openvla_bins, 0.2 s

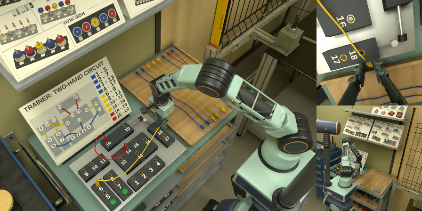R 17 84 1400, 3 58 82, -70 -57 43, 23. Base. Camera 1208, 1 -61 -80

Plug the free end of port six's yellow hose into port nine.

128 128 128 128 128 128 0 128 128 128
